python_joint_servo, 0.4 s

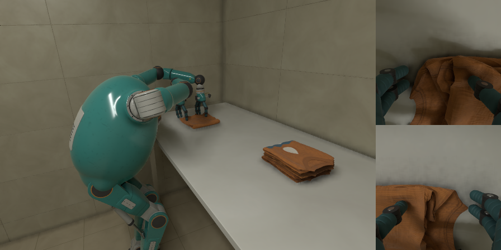R joints 125 -12 -74 45 82 -91 -11, 418 267 28, 12 -6 -99, -7 100 -7, 90, tips 0 -54 145, 12 54 147, -12 53 147. L joints 110 74 -86 92 -79 75 -45, 563 264 27, 1 -8 -100, 6 -99 8, 86, tips 0 52 145, 12 -51 147, -12 -51 147. Torso joints 374. Base. Camera -101 -1062 490, 36 87 -34, 92 -40 -5
right.servo_j([2.183, -0.213, -1.288, 0.783, 1.426, -1.588, -0.192])
right.gripper.move(0.090)
right.move_thumb(0.000, -0.054, 0.145)
right.move_index(0.012, 0.054, 0.147)
right.move_middle(-0.012, 0.053, 0.147)
left.servo_j([1.928, 1.290, -1.503, 1.603, -1.371, 1.316, -0.794])
left.gripper.move(0.086)
left.move_thumb(0.000, 0.052, 0.145)
left.move_index(0.012, -0.051, 0.147)
left.move_middle(-0.012, -0.051, 0.147)
torso.move(0.374)
base.move(0.000, 0.000, 0.000)

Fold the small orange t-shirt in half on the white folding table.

right.servo_j([2.176, -0.216, -1.293, 0.781, 1.422, -1.583, -0.192])
right.gripper.move(0.091)
right.move_thumb(0.000, -0.055, 0.145)
left.servo_j([1.921, 1.286, -1.504, 1.601, -1.375, 1.310, -0.794])
left.gripper.move(0.087)
left.move_index(0.012, -0.052, 0.147)
